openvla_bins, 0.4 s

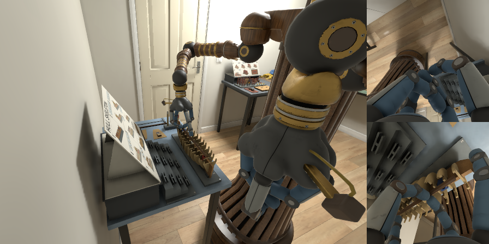R -6 34 1008, 5 96 27, 92 -15 37, 0, tips 0 -8 164, 117 0 177, 0 10 164, -117 0 177. L 150 153 329, -3 87 49, -73 31 -61, 4, tips 0 16 166, -25 0 113, -1 -7 177, 15 0 151. Base. Camera 645, 4 -87 -49

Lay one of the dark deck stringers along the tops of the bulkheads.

132 136 133 141 120 128 0 128 128 128 128 128 128 128 128 128 128 128 128 128 128 128 128 128 128 6 128 129 130 128 128 128 128 128 128 128 128 128 128 128 128
